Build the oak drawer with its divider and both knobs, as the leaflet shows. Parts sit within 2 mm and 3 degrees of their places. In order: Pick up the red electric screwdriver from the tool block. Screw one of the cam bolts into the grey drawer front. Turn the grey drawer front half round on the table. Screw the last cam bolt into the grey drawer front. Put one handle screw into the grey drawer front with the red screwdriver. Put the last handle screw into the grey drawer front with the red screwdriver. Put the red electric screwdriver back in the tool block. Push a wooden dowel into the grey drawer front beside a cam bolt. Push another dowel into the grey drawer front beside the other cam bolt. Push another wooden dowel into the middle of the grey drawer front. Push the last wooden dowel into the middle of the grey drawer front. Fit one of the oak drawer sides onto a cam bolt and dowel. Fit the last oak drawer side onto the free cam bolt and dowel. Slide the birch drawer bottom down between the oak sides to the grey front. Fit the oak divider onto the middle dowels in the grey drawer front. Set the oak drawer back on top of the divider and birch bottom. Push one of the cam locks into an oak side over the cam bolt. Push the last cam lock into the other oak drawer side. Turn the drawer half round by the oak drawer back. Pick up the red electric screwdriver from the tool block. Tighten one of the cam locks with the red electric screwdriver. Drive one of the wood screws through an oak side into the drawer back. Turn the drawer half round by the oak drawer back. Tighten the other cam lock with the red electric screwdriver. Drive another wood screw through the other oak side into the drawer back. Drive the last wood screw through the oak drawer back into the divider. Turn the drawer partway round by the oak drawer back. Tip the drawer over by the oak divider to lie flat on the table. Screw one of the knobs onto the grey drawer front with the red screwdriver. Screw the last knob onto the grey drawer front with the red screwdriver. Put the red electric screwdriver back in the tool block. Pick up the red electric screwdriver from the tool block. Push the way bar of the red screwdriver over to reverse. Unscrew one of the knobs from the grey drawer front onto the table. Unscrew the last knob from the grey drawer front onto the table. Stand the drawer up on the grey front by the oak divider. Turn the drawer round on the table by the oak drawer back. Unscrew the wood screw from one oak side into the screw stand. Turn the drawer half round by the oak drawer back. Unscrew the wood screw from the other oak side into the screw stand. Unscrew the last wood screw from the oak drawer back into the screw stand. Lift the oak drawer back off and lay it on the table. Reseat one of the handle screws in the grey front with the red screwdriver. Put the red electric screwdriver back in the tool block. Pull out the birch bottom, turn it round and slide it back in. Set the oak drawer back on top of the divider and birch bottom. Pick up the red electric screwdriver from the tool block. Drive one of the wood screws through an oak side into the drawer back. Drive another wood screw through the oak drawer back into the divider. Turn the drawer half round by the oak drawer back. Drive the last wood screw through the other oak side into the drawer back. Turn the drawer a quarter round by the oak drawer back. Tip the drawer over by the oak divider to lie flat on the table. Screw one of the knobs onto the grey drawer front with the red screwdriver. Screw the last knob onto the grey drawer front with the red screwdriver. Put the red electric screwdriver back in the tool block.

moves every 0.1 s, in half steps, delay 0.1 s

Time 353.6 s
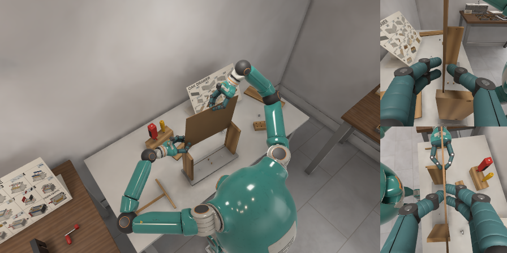C554 R524728446446577466446499584000t500495644i512508646m488508646e603740472 L489772424576535555558504418011t500515645i512487646m488487646e426771322

hold
hold
Lm500499500
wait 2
R500500500
R497502497
R495504497500498498500
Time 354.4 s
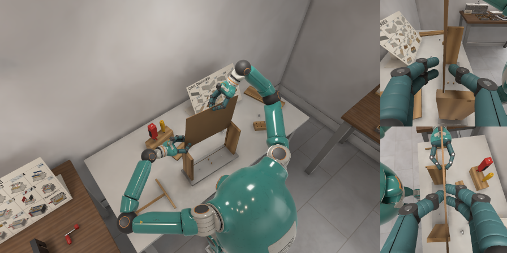C554 R524728446446577466446499584000t500495644i512508646m488508646e603740472 L489772424576535555558504418015t500517645i512485646m488484646e426771322

R493506494501498496500
R491506494503500497500
R493506494503500497500
R493504496503500497500
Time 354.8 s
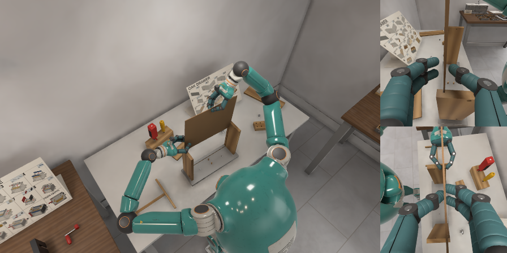C554 R522729444448579467445499584000t500495644i512508646m488508646e601740472 L489772424576535555558504418015t500517645i512485646m488484646e426771322

R493504496503500497500
R493504494501500496500
R493504494501500496500
R495502497
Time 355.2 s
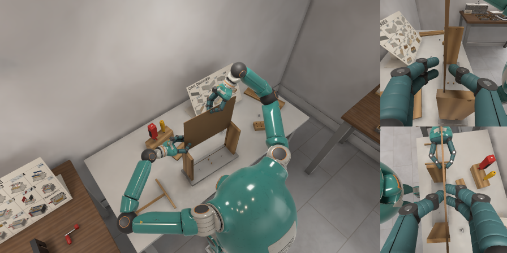C554 R520730443450580468445500584000t500495644i512508646m488508646e599739472 L489772424576535555558504418015t500517645i512485646m488484646e426771322

hold
Rt500537470i500467479m500468480
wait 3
R500508500 L493496494t500505500i500494500m500495500
R500520498 L486492489t500514500i500486500m500486500
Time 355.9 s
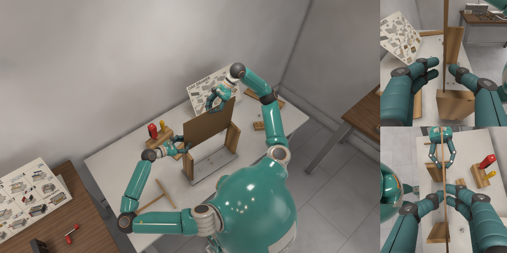C554 R520731443450581468445499584000t500495644i512508646m488508646e598739472 L489772424576535555558504418015t500517645i512485646m488484646e426771322

R502538499 L472488479t500521500i500479500m500479500
R502552500 L461482472
R500560500 L456480467t500510500i500489500m500489500
R500564500 L454480467e503480460
